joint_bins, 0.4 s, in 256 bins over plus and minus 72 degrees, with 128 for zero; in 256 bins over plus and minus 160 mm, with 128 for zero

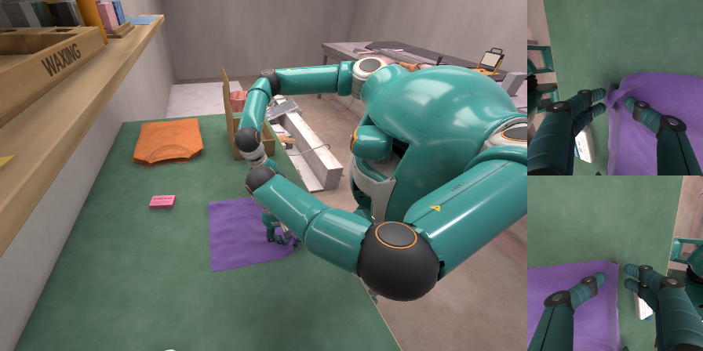R joints 84 50 -79 101 -78 86 66, 367 -129 27, -38 0 -93, -93 -1 38, 24, tips 0 -21 146, 12 20 146, -12 20 146. L joints 89 40 -83 94 -77 84 71, 372 62 26, -37 1 -93, 93 0 -37, 25, tips 0 22 146, 12 -20 147, -12 -20 147. Torso joints 466. Base. Camera 555 461 585, -19 -76 -62, -97 23 1

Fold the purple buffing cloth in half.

134 132 132 131 128 130 130 50 128 128 128 128 128 128 128 128 128 135 132 131 131 128 130 130 51 128 128 128 128 128 128 128 128 128 128 128 128 128
